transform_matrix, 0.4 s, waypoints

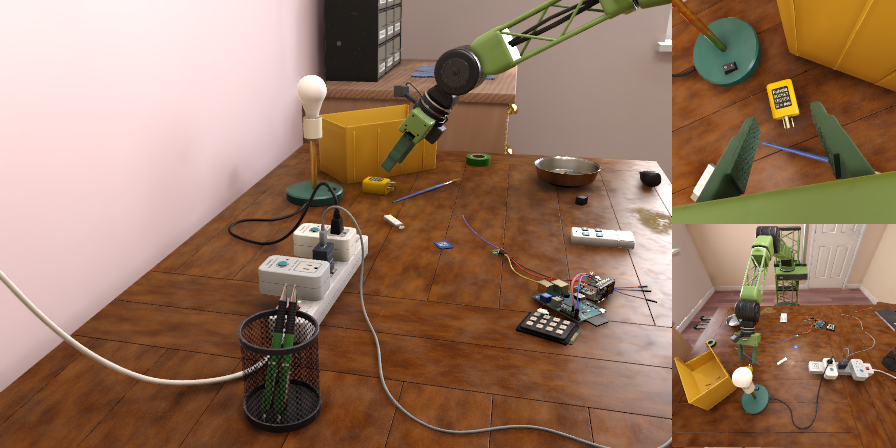R 1244 -217 70, 56 -10 -82, -18 -98 0, 58. Base. Camera 1015 1091 453, 24 -90 -37, -97 -26 -2
matrix: 0.808 -0.177 0.561 1.244 -0.148 -0.984 -0.098 -0.217 0.570 -0.004 -0.822 0.070; gripper: 0.058
base: 0.000 0.000 0.000

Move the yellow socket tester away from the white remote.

matrix: 0.805 -0.179 0.565 1.284 -0.148 -0.984 -0.101 -0.221 0.574 -0.002 -0.819 0.012
